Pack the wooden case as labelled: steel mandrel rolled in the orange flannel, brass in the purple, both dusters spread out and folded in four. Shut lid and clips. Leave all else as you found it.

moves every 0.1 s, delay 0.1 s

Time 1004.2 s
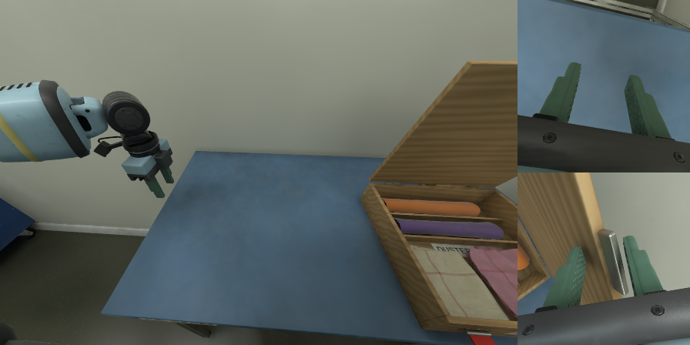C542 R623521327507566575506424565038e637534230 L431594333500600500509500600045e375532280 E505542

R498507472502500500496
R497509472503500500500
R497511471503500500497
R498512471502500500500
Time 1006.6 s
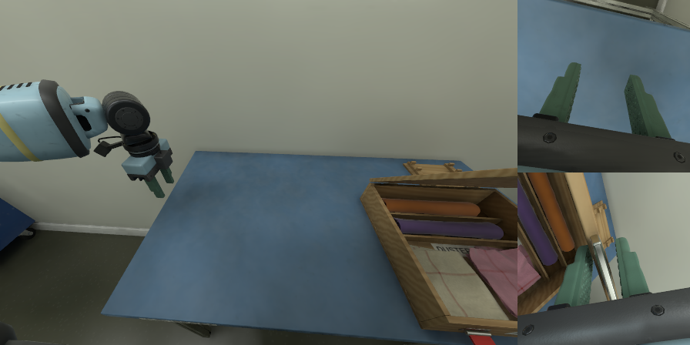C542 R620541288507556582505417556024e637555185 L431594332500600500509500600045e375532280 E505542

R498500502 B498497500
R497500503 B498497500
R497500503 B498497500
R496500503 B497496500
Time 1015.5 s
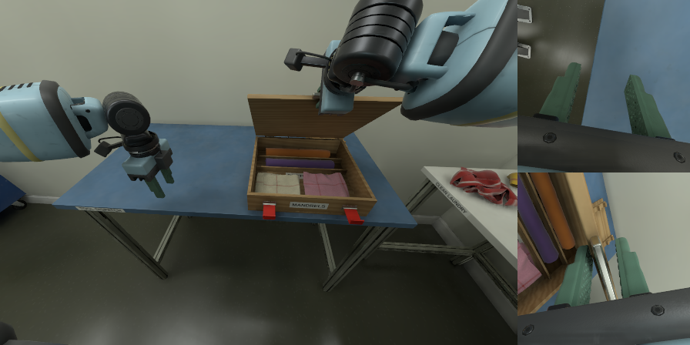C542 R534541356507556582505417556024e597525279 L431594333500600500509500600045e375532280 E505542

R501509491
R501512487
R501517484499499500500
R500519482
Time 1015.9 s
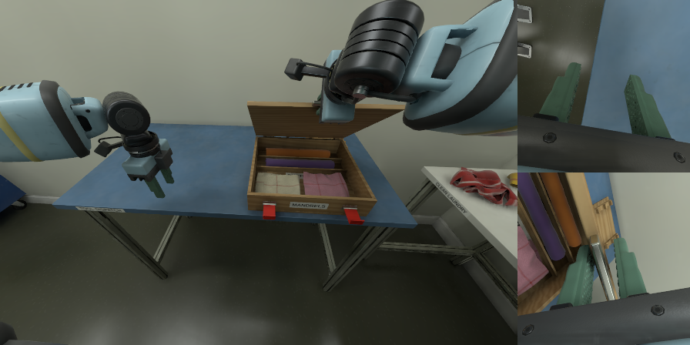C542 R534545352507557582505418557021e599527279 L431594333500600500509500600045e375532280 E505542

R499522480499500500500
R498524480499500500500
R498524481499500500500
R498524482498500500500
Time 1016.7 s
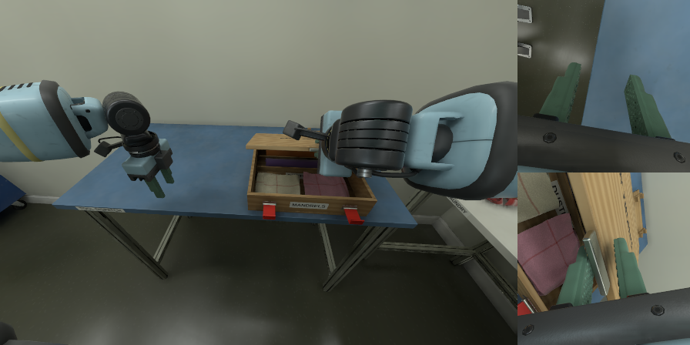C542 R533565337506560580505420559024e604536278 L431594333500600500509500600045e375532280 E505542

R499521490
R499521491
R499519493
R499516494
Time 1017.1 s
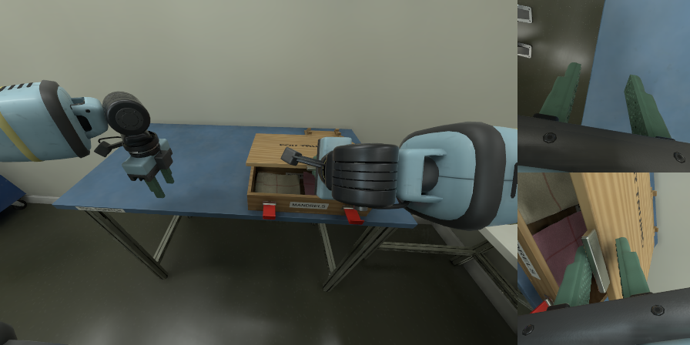C542 R532576332506560580505420560025e605541278 L431594333500600500509500600045e375532280 E505542

R499512496
R500508497
R500503499
R500501500
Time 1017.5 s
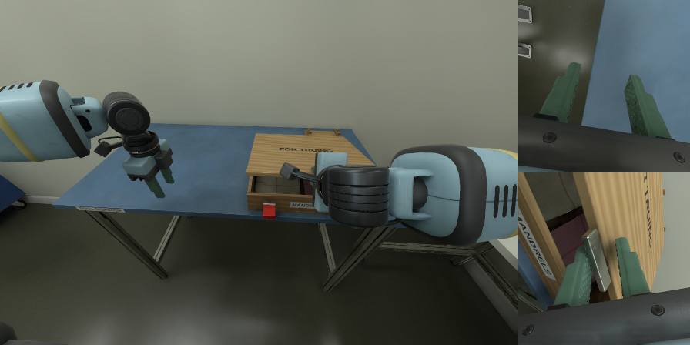C542 R532580330506560580505420560025e605543278 L431594333500600500509500600045e375532280 E505542

hold
hold
R500502500
R500505499500500500503
R500509498
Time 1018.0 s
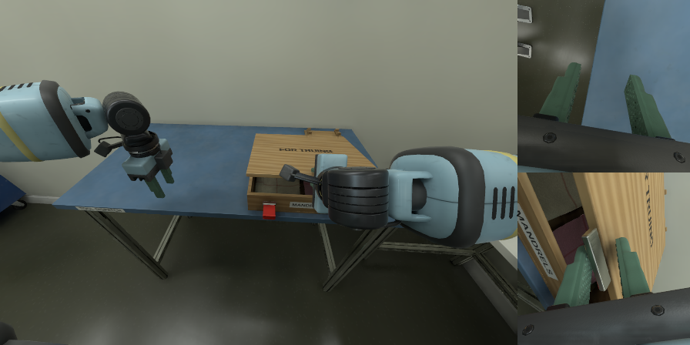C542 R532581330506560580505420560027e605544279 L431594333500600500509500600045e375532280 E505542

R500510497
R500512497
R500513497
R500513498e498504501
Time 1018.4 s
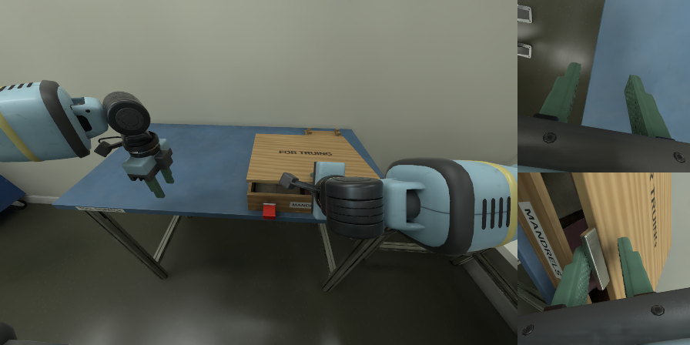C542 R532586329506560580505420560028e605546279 L431594333500600500509500600045e375532280 E505542

R499513498500500500503
R499511499
R500510499
R500509499501500500500
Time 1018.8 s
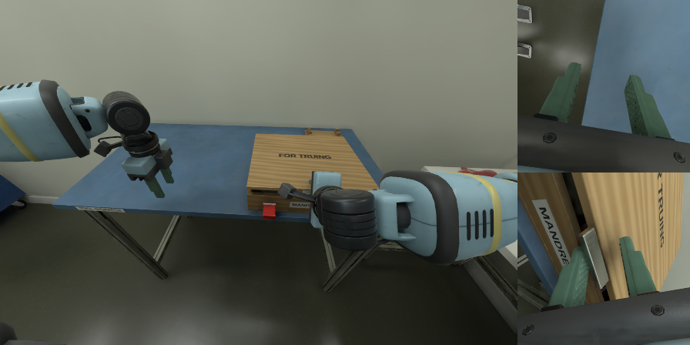C542 R532591328506560580505420560031e604549279 L431594333500600500509500600045e375532280 E505542

R500509500
R500507500
R500505500501500500504
R500504499
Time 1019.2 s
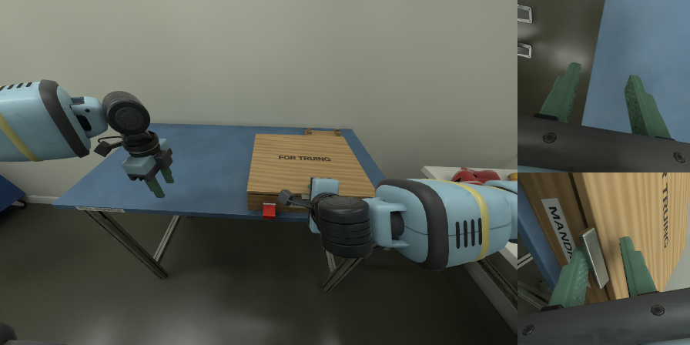C542 R532595328506559580505420559033e604551279 L431594333500600500509500600045e375532280 E505542

R500503498500500499503
R500503498
R500502498500500500500
hold
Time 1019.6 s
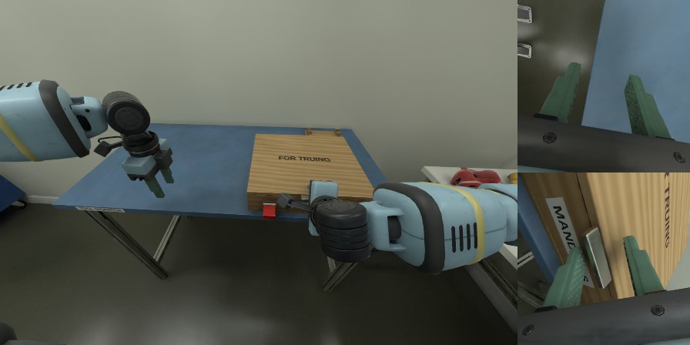C542 R532596328507559581505419559039e604552279 L431594333500600500509500600045e375532280 E505542

hold
hold
R500498498 L503497500
R499496495 L506493501501500499496
R499494492 L511489502502500498500
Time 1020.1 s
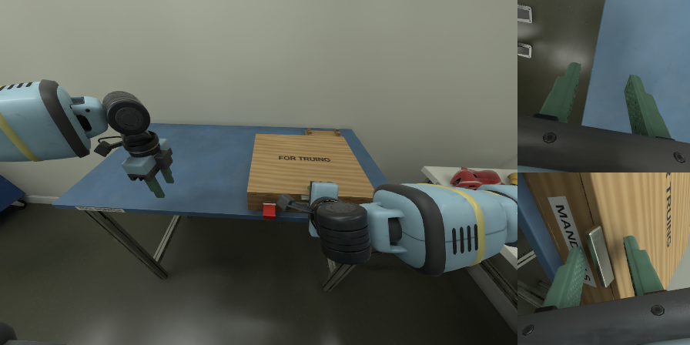C542 R532596327507559581505419559039e604552279 L431593332500600500509500600045e376532280 E505542

R499494491 L515488502503500497496
R499494490 L521487504504500497500
R500495489500500500496 L526486506504500497494
R501498489499500500500 L531487507504500496500e515491510
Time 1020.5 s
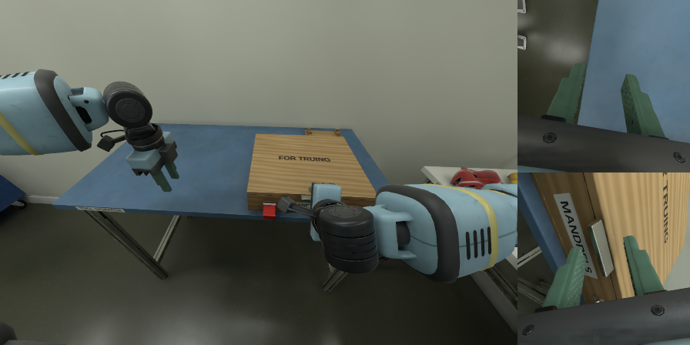C542 R532594323507559581505419559039e604551279 L438588334504600504508496600037e377530281 E505542

R502501491497500500494 L535488508504499495495e516491510
R504504491496500500500 L541489511505500494500e521494514
R507505491496500501495 L547490513506500495495e525495516
R511507491496500501500 L551490515506500495500e531494518
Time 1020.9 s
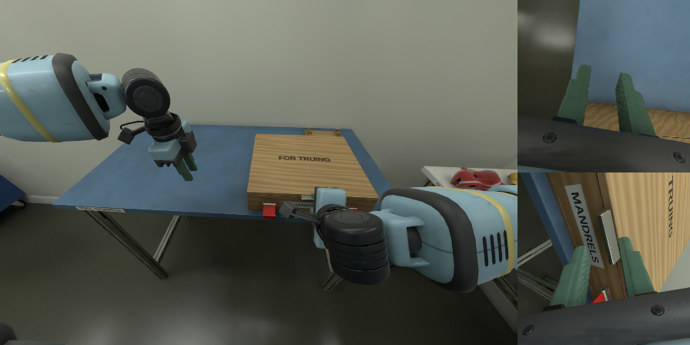C542 R533594318507562578505422562024e606551278 L456583338512599512508488599021e388527288 E505542

R513508491496500500495 L554491516505500494495e535495518
R513508492496500500500 L554493516505500494500e536497517
R513507492496500500495 L553496516506500495496e536499515
R514508491495500501500 L552497516506500495500e538500514
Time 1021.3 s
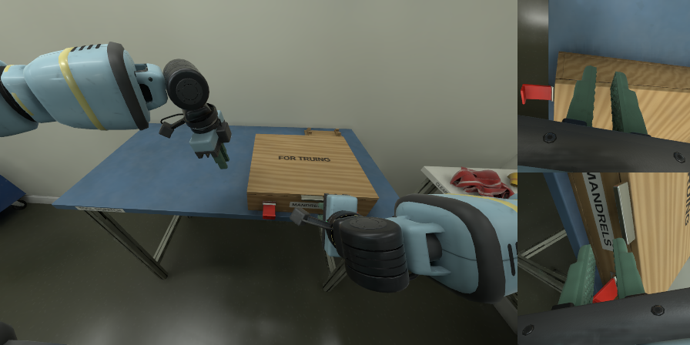C542 R537597315506566575505425566019e610552275 L476579344518597518506481598016e400525294 E505542

R515510491495500501495 L551501515506500494497e536503512
R516510491496500500500 L552502515506500494500e538505511
R517511490496500500500 L553504516505500495500e541507509
R518512491496500500500 L552504515505500495500e542507507
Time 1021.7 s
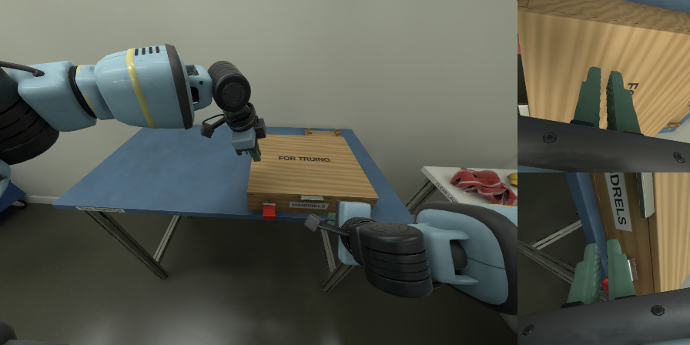C542 R544601311506571570506429571009e616553269 L498579351526593526504472596008e417526300 E505542

R519513493495500500491 L548505514506500495492
R518511494495500501500 L541506512506500495500
R516510495496500501500 L534507511505500495500
R514508497498500500500 L527509509504500496500
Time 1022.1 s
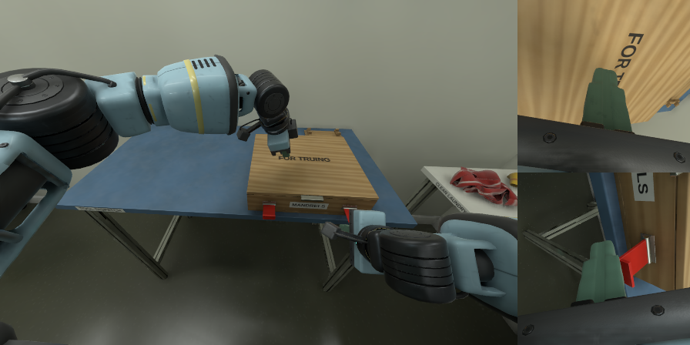C542 R552606308505576565506434575000e623554261 L519581356532589533502465594000e434530302 E505542

R513507499 L521510506
R512506500 L515512504
R510505500 L511511503
R506503501 L507510502
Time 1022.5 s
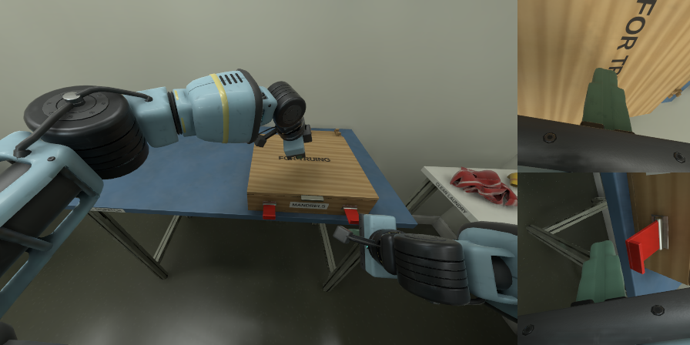C542 R557609307505577564506436576000e628555254 L529585359535587536501462592000e443535302 E505542

R504502501 L503507501e506500500
Re501497499 L501504501
R501500500
R500500500
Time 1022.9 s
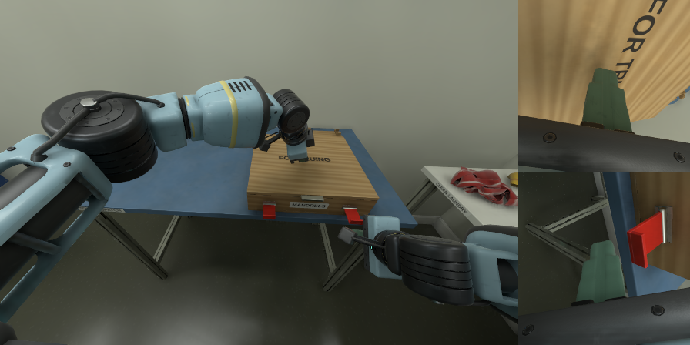C542 R559610307505577564506436576000e629554252 L531589360535586536501462592000e445536302 E505542

hold
hold
R500501502 L499501500
R501503504 L499503500
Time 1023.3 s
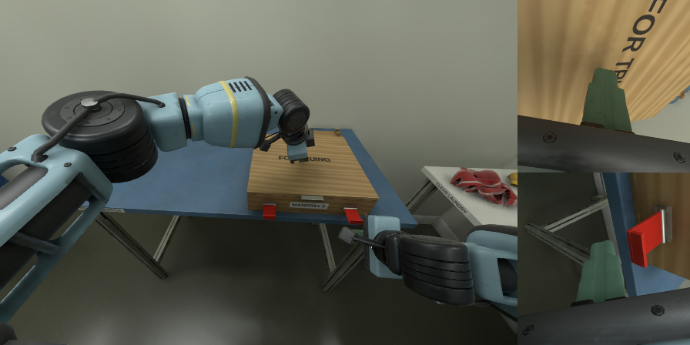C542 R559610307505577564506436576000e629554252 L531589360535586536501462592000e445536302 E505542

R501503506 L500506500
R501503507 L500507500
R501501507 L500506499
R501499506 L500506499
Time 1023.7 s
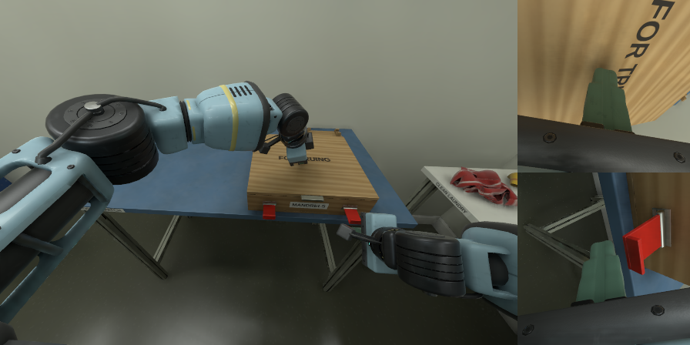C542 R560611310505577564506436576000e629555253 L531591360535586536501461592000e445537302 E505542

R501495506 L500505500
R500492505 L500504500
R500491503 L500504500
R500489503 L500505500
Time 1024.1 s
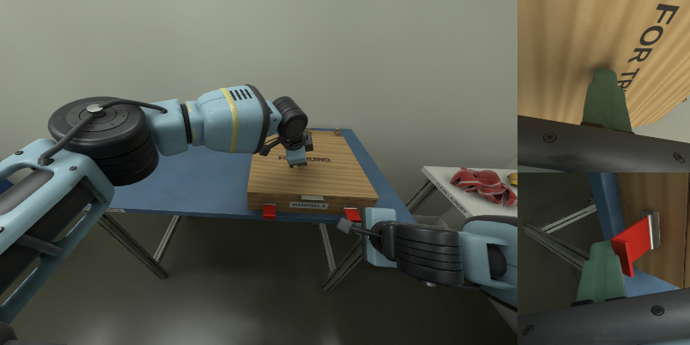C542 R560609312505577564506436577000e629554253 L531592360536586536501461592000e445538303 E505542

R500488505
R500489506
R501490506
R501489507
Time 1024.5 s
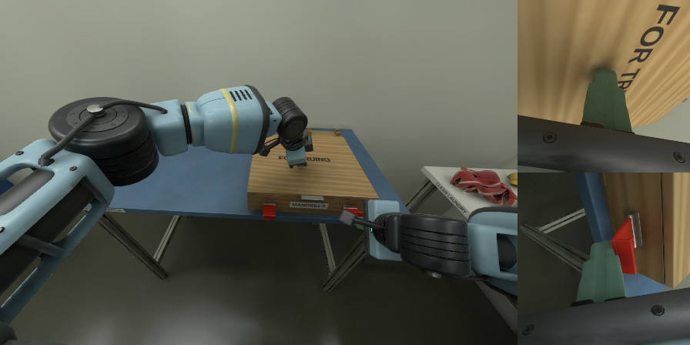C542 R560605313505577564506436576000e629552253 L531592360536586536501461592000e445538303 E505542

R501490508
R501492508
R501493507e498494502
R500494506e499493502
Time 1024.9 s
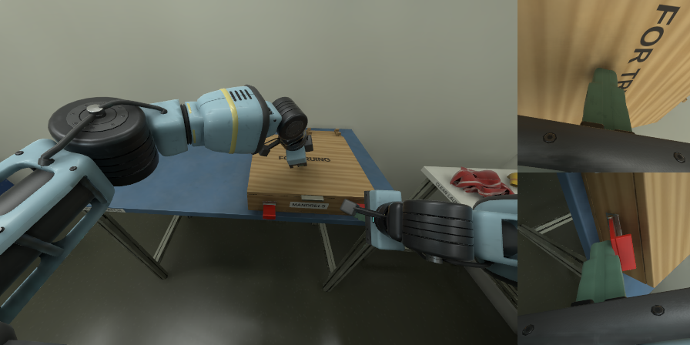C542 R561601316505577564506436576000e629550254 L531592360536586536501461592000e445538303 E505542

R500496505
R500498503
R501499502
hold
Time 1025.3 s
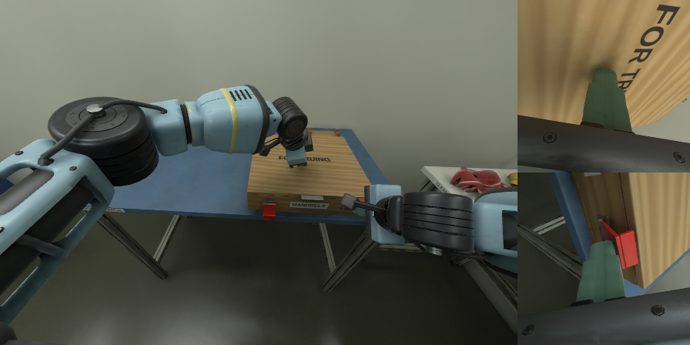C542 R561599318505577564506436576000e628548254 L531592360536586536501461592000e445538303 E505542

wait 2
R500500500
hold
R500500501
R500499502 L500505500
R500498504
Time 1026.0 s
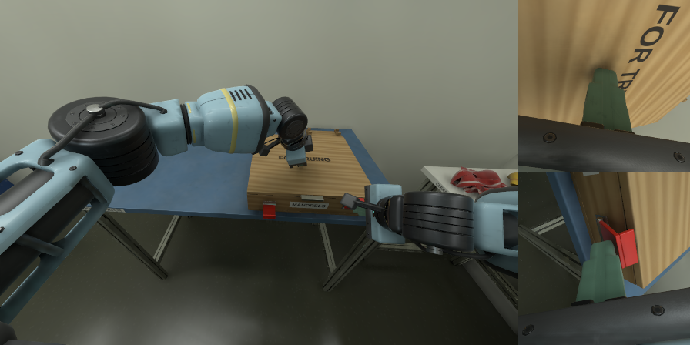C542 R561599318505577564506436576000e628548254 L531592360536586536501461592000e445538303 E505542

R500498505 L500506500
R500498505
R500499505
R501499505
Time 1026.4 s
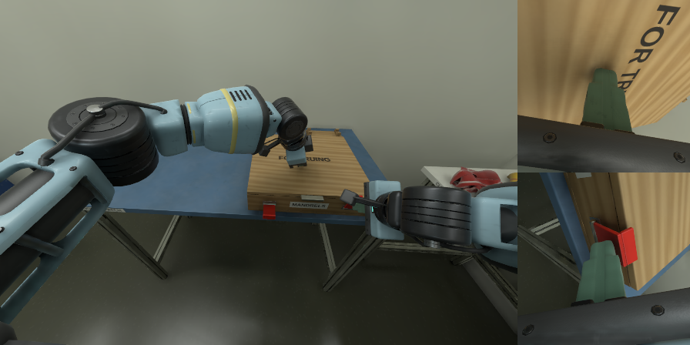C542 R561598320505577564506436576000e628547255 L531592360536586536501461592000e445538303 E505542

R501500505
R501500505
R501500505 L500506500499500501500
R501500506
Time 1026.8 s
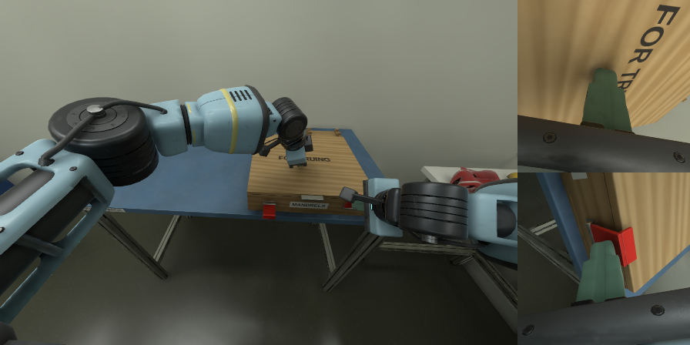C542 R561598321505577564506436577000e628547256 L531592360536586536501461592000e445538303 E505542

R501500506
hold
R501500505
hold
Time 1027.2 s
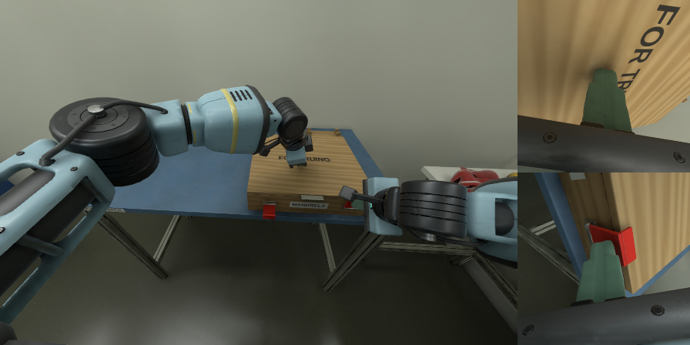C542 R561598322505577564506436577000e627547256 L531593360535586536501461592000e445538303 E505542

hold
R501500505
R501500506
R501500507
R501500507
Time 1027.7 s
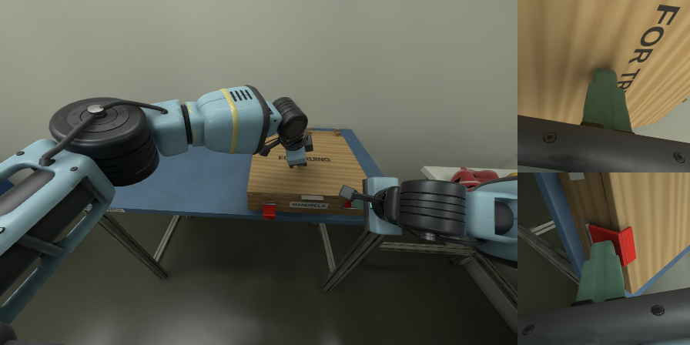C542 R561598322505577563506436577000e627547256 L531593360535586536501461592000e445538303 E505542

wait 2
R501500505
R500500502
R499500498
R498500493
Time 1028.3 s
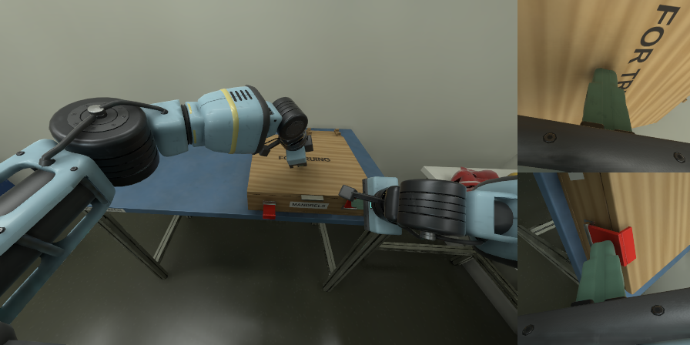C542 R561598321505577564506436577000e627547256 L531593360535586536501461592000e445538303 E505542

R497500489
R498500488
R498501491
R499501495
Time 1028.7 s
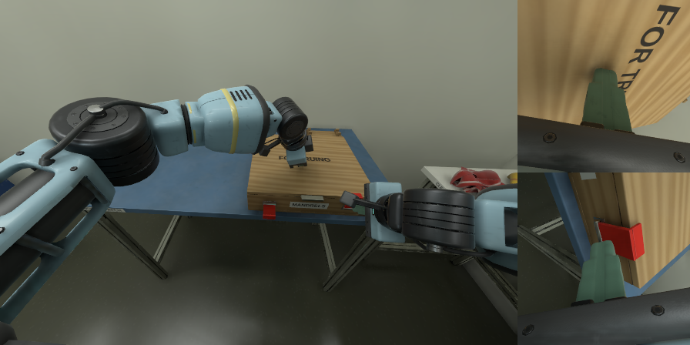C542 R560597317505576564506436576000e628548255 L531593360535586536501461592000e445538303 E505542

R499501498
hold
hold
hold
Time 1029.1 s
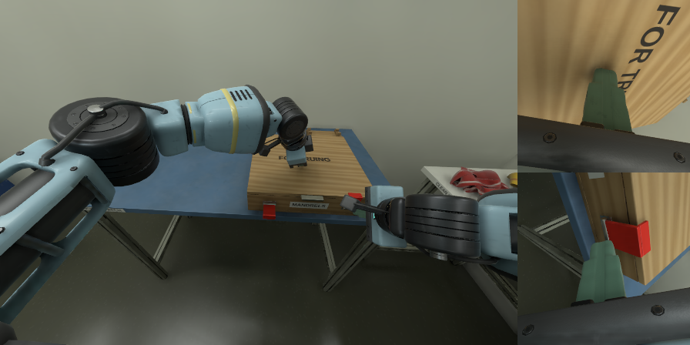C542 R559598316505577564506436576000e628548255 L531593360535586536501461592000e445538303 E505542

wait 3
R501501501
hold
hold
R500500501
R499500501
R495501499
R489503496
R482505494e487498517
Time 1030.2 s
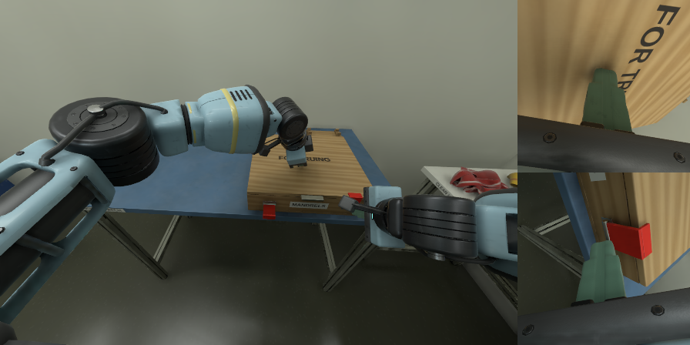C542 R557598315505577564506436576000e627548257 L531593360535586536501461592000e445538303 E505542

R476506494
R469507494
R464509494
R459510496
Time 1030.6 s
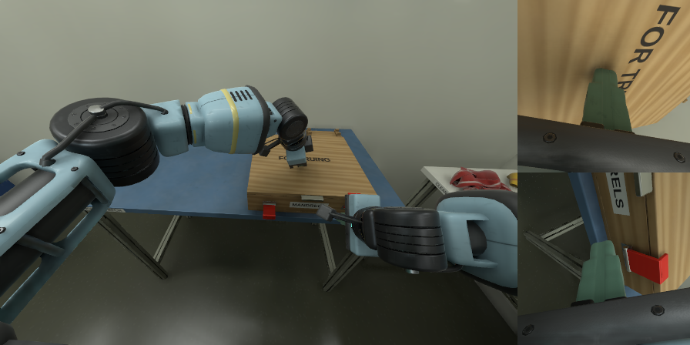C542 R545601312505577564506436576000e617550269 L531593360535586536501461592000e445538303 E505542

R455511498
R452511499e452508535
R451511499e449508531
R454511500e451509525
